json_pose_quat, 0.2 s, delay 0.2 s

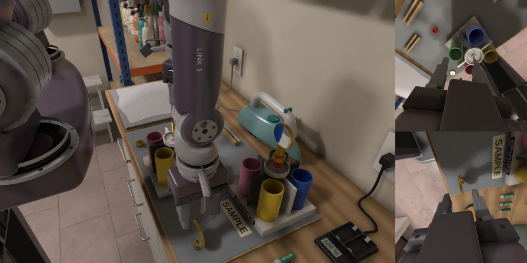R 287 -238 1005, -1 0 -100, 100 -3 -1, 46. L 368 22 1100, -1 0 -100, -79 -61 1, 53. Base. Camera 152 -543 1439, 34 74 -58, 91 -42 -1
{"right": {"position": [0.287, -0.238, 1.005], "rotation": [0.004, -0.718, -0.696, 0.002], "gripper": 0.046}, "left": {"position": [0.368, 0.022, 1.100], "rotation": [0.003, 0.898, -0.439, -0.002], "gripper": 0.053}, "base": [0.000, 0.000, 0.000]}

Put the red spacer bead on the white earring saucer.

{"right": {"position": [0.289, -0.238, 1.004]}, "left": {"position": [0.441, 0.056, 1.048], "rotation": [0.000, 0.846, -0.533, -0.004], "gripper": 0.045}}
